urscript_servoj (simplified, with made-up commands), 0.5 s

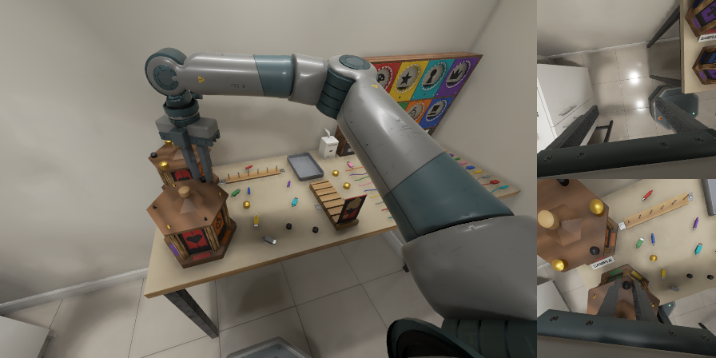R joints 103 10 -88 92 -78 94 -68, 570 45 176, 0 0 -100, -50 -87 0, 28. L joints -7 118 19 101 119 -94 18, 458 536 296, 0 0 -100, 0 -100 0, 128. Torso joints 594. Base. Head -16 42. Camera 135 -21 526, 71 -21 -67, -27 -96 0
right: servoj([1.7924, 0.1812, -1.5285, 1.6004, -1.3562, 1.6431, -1.1856])
right: rq_move(200)
left: servoj([-0.1254, 2.0625, 0.3301, 1.7569, 2.0847, -1.6450, 0.3209])
left: rq_move(0)
set_torso([0.594])
set_base([0.000, 0.000, 0.0000])
set_head([-0.2786, 0.7326])

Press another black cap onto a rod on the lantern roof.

right: servoj([1.8662, 0.2195, -1.4973, 1.6185, -1.2802, 1.6903, -1.1736])
left: servoj([-0.1248, 2.0621, 0.3298, 1.7585, 2.0843, -1.6447, 0.3220])
set_base([0.000, 0.000, 0.0007])
